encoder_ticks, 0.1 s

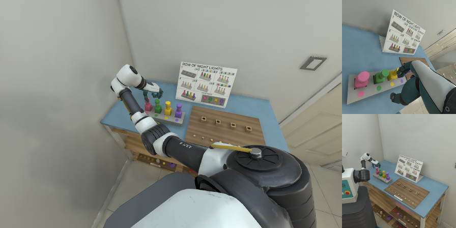R joints 49 -13 64 -49 -111 80, 568 -228 213, 0 0 -100, 1 -100 0, 55, tips 15 11 124, 23 81 125, 6 82 125, -10 40 66, -21 39 59. Torso joints 440. Base. Head -32 49. Camera 60 -43 680, 56 -34 -76, -52 -85 0
2602,1904,2778,1491,781,2958,55,15,11,124,23,81,125,6,82,125,-10,40,66,-21,39,59,440,0,0,2048,1689,2605

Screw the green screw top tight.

2584,1882,2829,1463,775,2904,55,15,11,124,23,82,125,6,82,125,-10,40,66,-21,39,59,440,0,0,2048,1689,2605
